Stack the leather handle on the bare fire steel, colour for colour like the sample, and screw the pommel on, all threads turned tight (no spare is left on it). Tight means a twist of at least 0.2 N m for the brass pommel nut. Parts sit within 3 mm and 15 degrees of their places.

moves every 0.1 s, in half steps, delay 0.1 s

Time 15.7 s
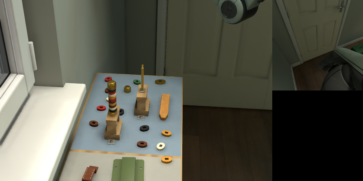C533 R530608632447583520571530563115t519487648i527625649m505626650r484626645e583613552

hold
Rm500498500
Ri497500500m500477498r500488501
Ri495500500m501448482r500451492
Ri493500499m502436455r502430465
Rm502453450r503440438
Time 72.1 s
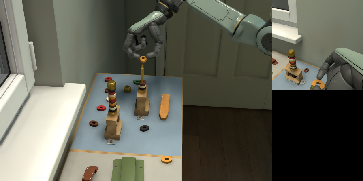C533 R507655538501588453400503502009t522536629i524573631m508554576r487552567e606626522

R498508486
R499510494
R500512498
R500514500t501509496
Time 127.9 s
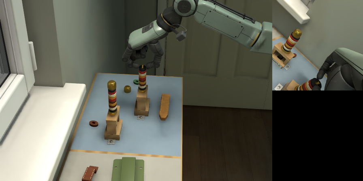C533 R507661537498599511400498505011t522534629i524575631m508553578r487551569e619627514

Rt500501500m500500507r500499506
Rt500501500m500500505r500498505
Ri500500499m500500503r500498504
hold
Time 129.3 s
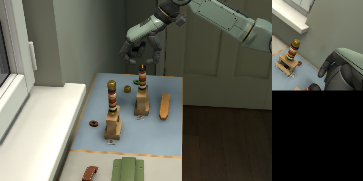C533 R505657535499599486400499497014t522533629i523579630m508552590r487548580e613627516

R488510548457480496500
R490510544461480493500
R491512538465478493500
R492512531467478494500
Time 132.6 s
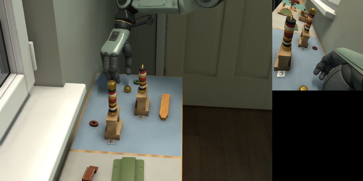C533 R489686568512599490440499420048t519521649i531590650m508587650r487548580e562601555

R497524506515488520500t500503500i500495500
R502514500510494513500t500503500
Rt500502499i500497499m500498499r500500499
Rt500501500i500501500m500501500r500501500
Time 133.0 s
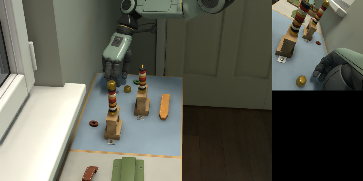C533 R488691569500600500447500415038t520527649i531584650m508584650r487548580e565604552

Rt500501500i500501500m500500501
Ri500501500m500500501
R504500497m500499500
R513504492r500499500
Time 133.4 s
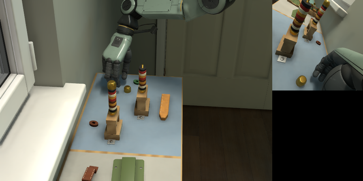C533 R487691569500600500446500416036t520528649i531584650m508584650r487549580e565605552

R524510485
R532520480
R530524480t500502500i500498500m500497500
R518522487t500505500i500496500m500495500
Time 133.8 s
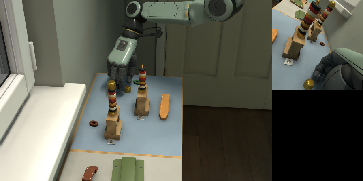C533 R493694566500600500446500416036t520529649i531584650m508583650r487548580e570609548

R508516497m500495500
R502510500t500505500i500496500m500495500
Rt500504500i500496500m500495500
Rt500504500i500496500m500495500
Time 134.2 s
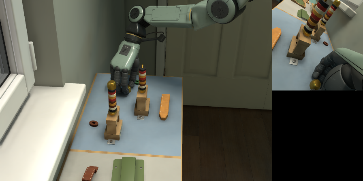C533 R495697565500600500446500416025t520534649i531579650m508577650r487548580e572611547

Rt500504500i500496500m500494500
Rt499500500i500496500m500499500
Ri500496500
Ri500498500m500501499
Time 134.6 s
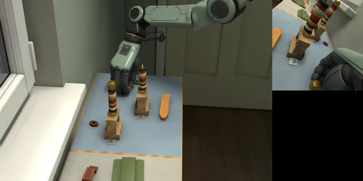C533 R495697565500600500446500416020t520535649i531575650m508574651r487548580e572611547

Rt501507498m500495498r500500499
R500494500500498502500t502513497i499497499m500492498r500500497
R499478496t502514497r500500496
R496458488503496504500i499496498m499493498
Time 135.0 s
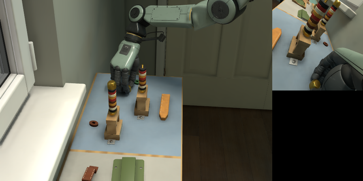C533 R495696565500600500447500415018t520536649i531574650m509573650r487548578e573611547

R493440479505496507500t500512497i499495498m499493497r500500496
R490430473505496509500t500513496i499494498m499492496
R495424466505498507500t500514496i499493498m500491496r500500497
R502416459t501515495r500501497
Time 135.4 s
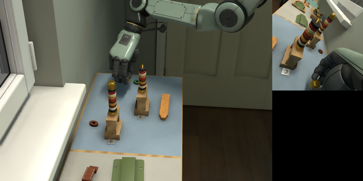C533 R493682560494600504449500414017t520537649i530574650m508573650r487548574e578615541

R510412454500500502500r500501497
R519408449498500498500r500501497
R529408444495502495500t500515496r500501497
R529420450495502493500
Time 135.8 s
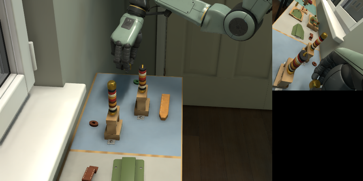C533 R496662549493600504449500414017t520537648i531574650m508573650r487549570e584619535

R527438458495502491500
R520460469493502491500r500502499
R513478480495502493500
R507492491
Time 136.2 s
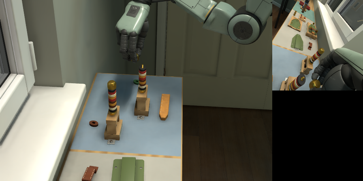C533 R502650541498600501448500415017t520537649i531574650m508573650r487551568e586621531

R504498497498500498500
hold
hold
R505498495
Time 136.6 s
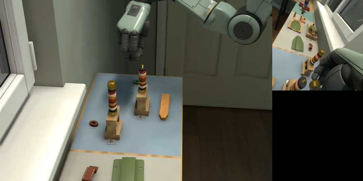C533 R502650540500600500447500415017t520537649i531574650m508573650r487552568e586621531

R513500490
R520502483
R522504481500500498500
R516504486
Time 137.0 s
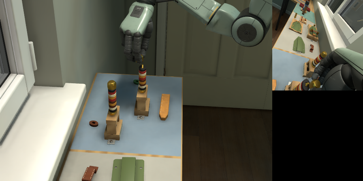C533 R506650537500600500447500415017t520537649i531574650m508573650r487552568e588622530

R509508493
R504508497
R502508500
R500508500
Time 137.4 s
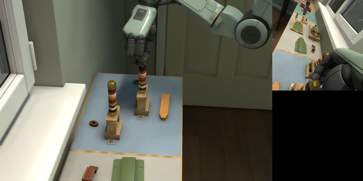C533 R507652536501600500447500415017t520537649i531574650m508573650r487552568e591623528

R500506500
R500506500
R500506500
R500504500
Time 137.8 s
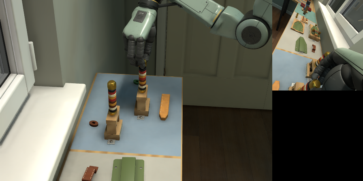C533 R507654536501600500447500415017t520537649i531574650m508573650r487552568e591623528

hold
hold
R502500500500524500500t500513497i499495499m499493498
R504500499500550500500t499510498i499496499m499494498
R506500499502566500500t500509498i500497499m500495498
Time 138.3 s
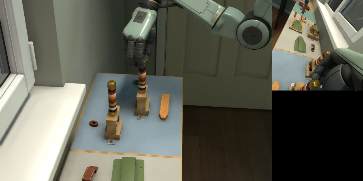C533 R507654536501600500441500419017t520537649i531574650m508573650r487552568e593623527

R504500499502578500500t500507498i500498499m500496498
R502500498500578502500t501506499r500500501
R500502498500572502500t501504499i500499500m500497499r500499502
R500500498502568500500r500498503
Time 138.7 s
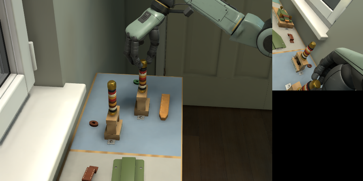C533 R508654536501600500408500461018t519536649i531574649m508574650r487552568e607626519

R500500498502566500500t501505499
R500502498500566502500r500499502
R500500498500564502500
R502500498502562500500r500500502
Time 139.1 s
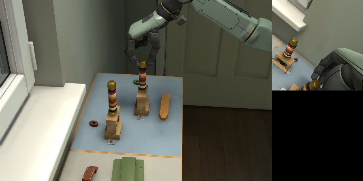C533 R508654536500600499401500512019t519536649i531574650m508574650r487550571e615627515

R500502498502564500500t501504499
R500502498500564500500r500500502
R500500498500564500500
R498500498502568498500t502504499
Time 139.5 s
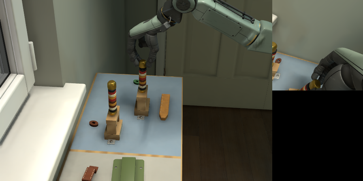C533 R508654535500600500417500557019t519536649i531574650m508574650r487550573e616627515

R498502498502572498500t502505499
R498502498500570500500t501504499m500497499
R500500498500560500500t500501500i500499500m500499500
R500500498500546498500t499499500i500501500m500501500
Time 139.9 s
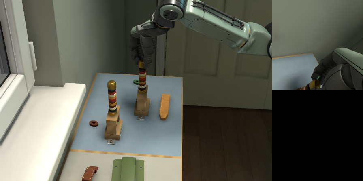C533 R508654535499600500457500590019t519536649i531574650m508574650r487550573e606626514

R500502498t500499500
R500504500500496498500t500499500i500501500m500501500
R500502500500470498500t500499500i500502500m500501500
R500500500500450500500t500496500i500504500m500504500
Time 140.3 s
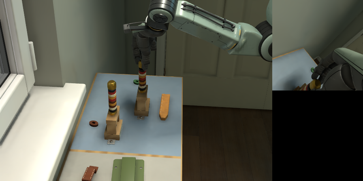C533 R508654535500600500474500597022t519535649i531575650m508575651r487550573e601626513

R502500500500436500500m500504500
R502500502500430500500t500498500
R502500502500430502500r500499503
R500500502498432502500t501501500m500501499r500499504
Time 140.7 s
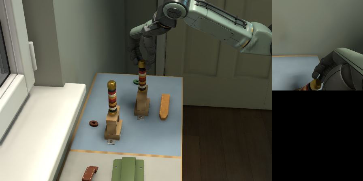C533 R508654535501600500434501576029t519531649i531579650m508579651r487550573e611627515

R500500500498434502500m500500499r500499505
R500498500500436502500t501501500i499500500
R500500502500438500500r500500502
R500500502500440500500
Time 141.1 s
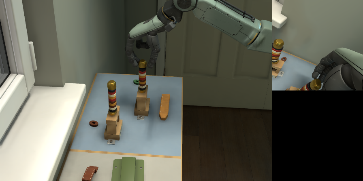C533 R508654535500600500406500534028t519532649i531579650m508580650r487548579e617627515

R500500502498440500500
R500500502498436500500
R500500502500432500500
R500500502500430500500
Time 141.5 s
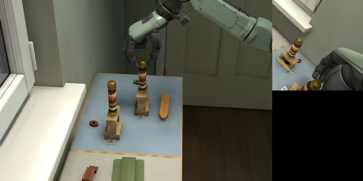C533 R508654535500600500401500487028t520532649i530579650m508580650r487549579e613627516

R498500502500426500500
R498500502500420498500
R498500502500424498500t500504500i500496500m500496500
R498500500498440498500t500506500i500495500m500495500
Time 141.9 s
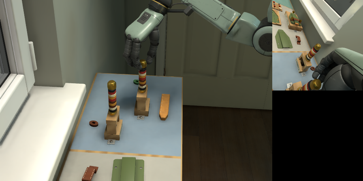C533 R508654536500600501424500435028t520532649i530579650m508580650r487549579e601625523

R500500500498464498500i500495500m500495500
R502498500500490498500t500508498i500496499m500497499r500500499
R502498500500516500500t501514495i499494497m499494497r500500496
R502500500500540500500t501515495i499493498
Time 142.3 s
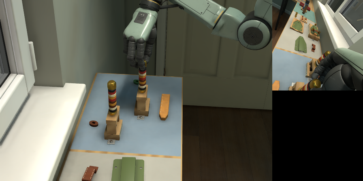C533 R508654536500600500446500416019t520537649i531575650m508575650r487549579e593623527

R500500500500558500500i499493498m500494498r500500496
R500498498502572500500t502515496i499491498m500493498r500500497
R502498498502578500500t502516495m500492497r500500497
R502498498500576500500r500501497
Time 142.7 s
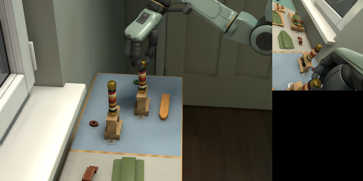C533 R508655536501600500417500445016t519539648i531574650m508574649r487549574e603626522

R502498498500570502500t502514496m500494497r500501497
R500498500502568502500t503512497i498493498m500495498r500501497
R500498500502566500500t503511497i498494498r500501497
R500498498502562500500t502510497
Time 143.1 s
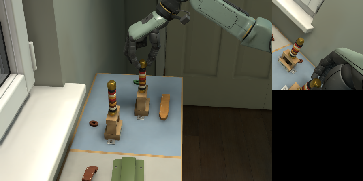C533 R508655536500600500400500497016t519539648i531574650m508574649r487550570e614627516

R500498498502562502500i499495499m500496499r500501498
R500498498500562500500t502510498r500501499
R500498498500562500500
R498500498502562500500t502509498i499494498
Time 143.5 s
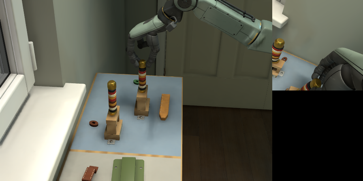C533 R508655535500600500410500543017t519539648i531575650m508574650r487551568e617627515

R498500498500566500500t502507498i499495498m500497498
R498500498500570500500t502505499i499496499m500498499
R500500498500572498500t501504499i499498499m500499499
R500498498500566498500t501502500i500499500m500499500
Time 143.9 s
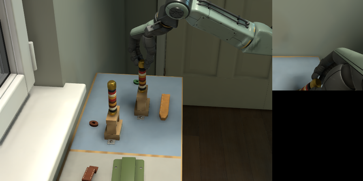C533 R508655535499600500442500582017t519538649i531574650m508574649r487551568e610627515

R498498500500552498500t500501500i501500500m500500501
R498500500500530498500t500499500i500501500
R500500500500512498500m500501500
Rt500499500i499501500m500501499
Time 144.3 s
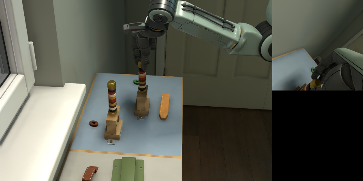C533 R507655535500600500477500597020t519537649i531575650m508576651r487551568e600625513

Rt500498500i500502500m500503499
Rt501497500i500504500m500504500
Rm500503500
R500500500500492500500i500502500m500501500r500498505
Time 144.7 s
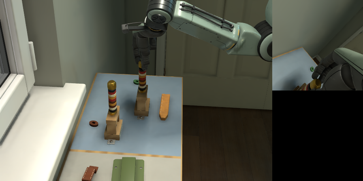C533 R508654535500600500479500598025t519535649i531578650m508578650r487551568e599625513

R500500500500470500500r500499506
R502500500500450500500r500499506
R504500501500436500500i500499500r500499507
R502500502500428500500
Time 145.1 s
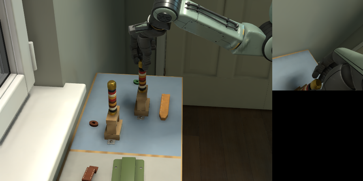C533 R508655535501600500459500591027t520533649i531580650m508580650r487550573e605626514

R502500500500428502500r500499504
R500500500498434502500
R500500502498436502500r500500501
R500498502500438502500
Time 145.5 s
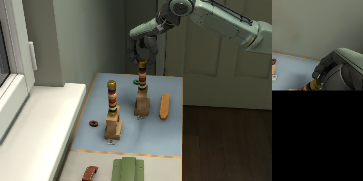C533 R508655535501600500418501558027t520533649i531579650m508580650r487548579e615627515

R500498500500438502500
R500500500498438500500
R500502502498438500500
R500500502500436500500
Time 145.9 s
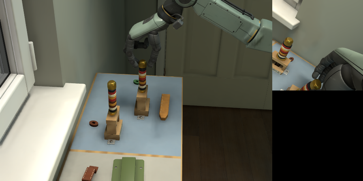C533 R508654535500600500401500513027t520533649i531579650m508580650r487549579e616627515

R500500502500434500500
R500500502500432500500
R500500502500426500500
R498500502500422498500
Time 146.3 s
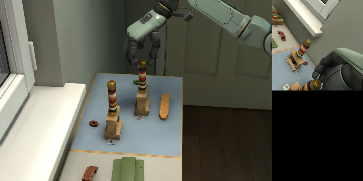C533 R508654536500600501407500463027t520533649i531579650m508580650r487549579e608626519

R498500502498424498500t500503500i500497500m500497500
R498500500498438498500t500505500i500495500m500495500
R500500500500458498500i500495500m500495500
R502498500500484498500t500506498i499497499m500498499
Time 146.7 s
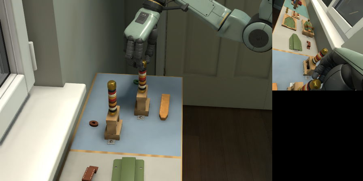C533 R508655536499600500440499420022t520535649i531577650m508577650r487549579e595624526

R502498500500510498500t501514496i499494498m500495498r500500497
R500500500500536500500t501519494i499492497m499493497
R500498500500556500500t502516495r500500496
R502498498500570500500t502516495i498491497m499492497r500500497
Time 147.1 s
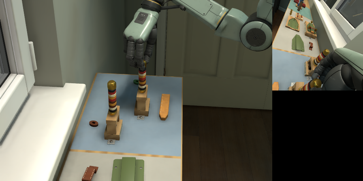C533 R508655536500600500436500423017t519539648i531575650m508575649r487549577e596624526

R502498498502576500500t502514496r500500497
R500498498502576500500i498492498m500493497r500500497
R500498498502572502500t502513496i499492498r500500497
R500498500502568502500i499493498m500494498r500501497
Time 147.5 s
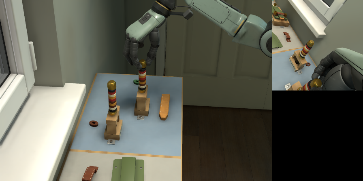C533 R508655536501600500405501468016t519539648i530574650m507574649r487549573e609626518

R500498500500564502500t501512497m500495498r500501497
R500498498500562502500t501511497i499494498r500501497
R500498498502562500500t501510497
R500498498502562500500m500496498r500501498
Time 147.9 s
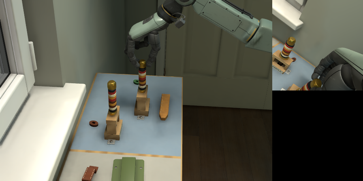C533 R508655536500600499402500518016t519539648i531574650m507575649r487550569e617627515

R500498498500562500500r499502499
R500498498500562500500t502510498i499495499
R500498500500566500500t502510497m500495498
R498498500500570500500t502511497
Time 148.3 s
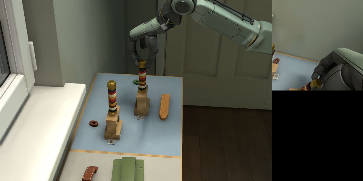C533 R508655535500600500421500561017t519539648i531574650m507575649r486552568e615627515

R498500498500574498500t502509497
R498498498500568498500t501504499i499497499m500498499
R500498500502554498500t500499500i500500499m500501500
R500498500500532498500i500501500
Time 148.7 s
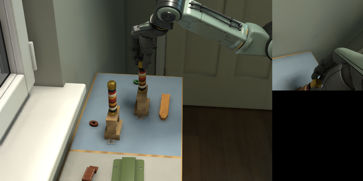C533 R508655535499600500463500593017t519538648i531574650m507575649r486552568e604626514

R500498500500508498500i500501500m500501500
R502500502500482498500t500499500i500501500m500501500
R502500502500458500500i500502500m500502500
R502500500500442500500t500497500i500504500m500503500
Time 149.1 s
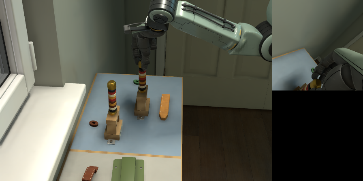C533 R508655535500600500471500596021t519537648i531576650m507577650r486552568e601626514

R502500500500432500500i500503500m500502500
R502500502500428500500m500500499r500500501
R500500502498432502500t500499500m500499500r500498505
R500500500498434502500t500499500m501500500r501497508
